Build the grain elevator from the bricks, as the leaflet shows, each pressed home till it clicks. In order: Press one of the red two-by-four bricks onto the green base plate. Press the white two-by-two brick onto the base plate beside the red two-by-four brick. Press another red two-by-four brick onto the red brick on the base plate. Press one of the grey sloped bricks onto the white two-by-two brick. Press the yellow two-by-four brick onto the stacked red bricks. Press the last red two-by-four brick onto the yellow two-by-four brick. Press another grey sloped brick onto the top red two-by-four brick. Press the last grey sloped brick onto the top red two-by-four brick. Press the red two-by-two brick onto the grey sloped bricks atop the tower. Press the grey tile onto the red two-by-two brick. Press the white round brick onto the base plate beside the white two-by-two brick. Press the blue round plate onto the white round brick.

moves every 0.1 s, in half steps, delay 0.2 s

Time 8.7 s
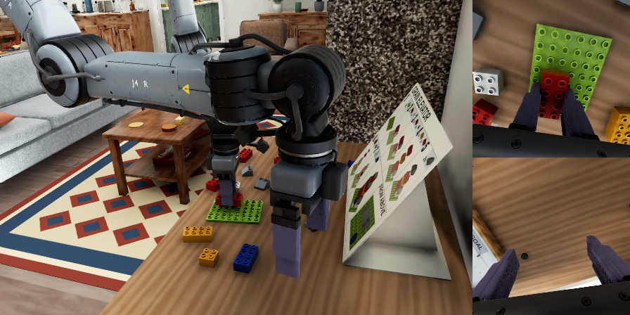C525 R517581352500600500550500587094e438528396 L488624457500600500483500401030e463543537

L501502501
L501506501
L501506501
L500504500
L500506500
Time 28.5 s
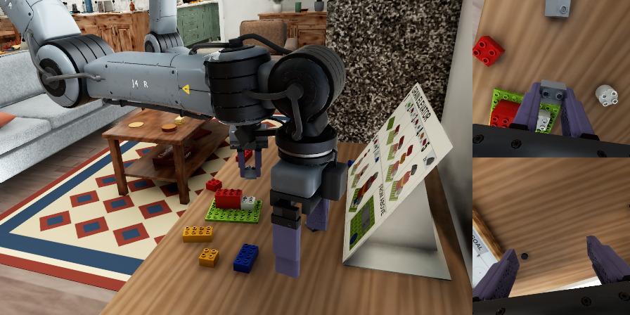C525 R517581352500600500550500587094e438528396 L502616474500600500599500512030e443542540

L488488468500420500500
L491490468500418500500
L493492466500418500500
L497492465500420500500
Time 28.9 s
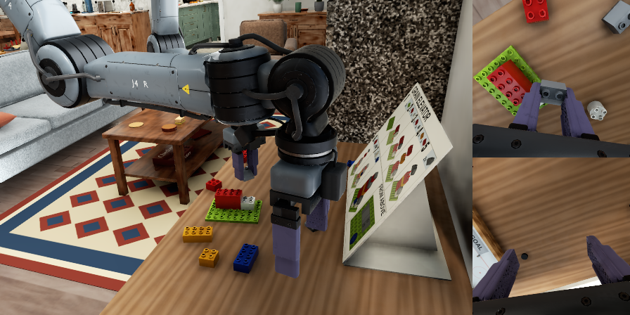C525 R517581352500600500550500587094e438528396 L499613467500600500573500568030e446543537

L499492459500422500500
L505496456500430500500
L508506464500456500500
L510514477e501498457
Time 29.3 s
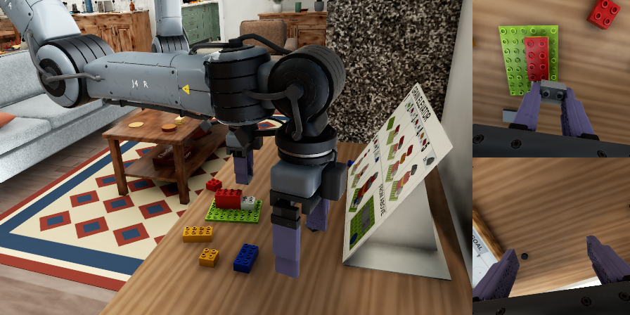C525 R517581352500600500550500587094e438528396 L499612458500600500523500597030e451544529

L507518490500498500500e493498469
L503516497
hold
L499502501
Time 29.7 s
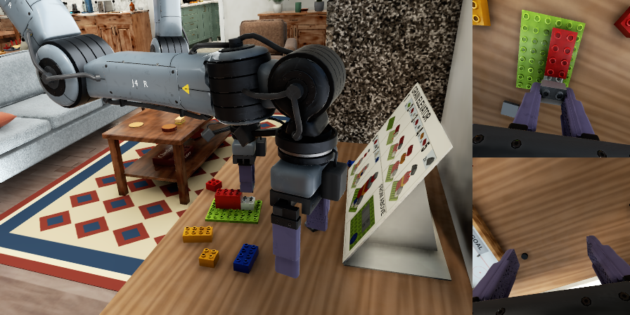C525 R517581352500600500550500587094e438528396 L500615455500600500516500599030e450544522

hold
hold
L501510501
L500520503
L496522502
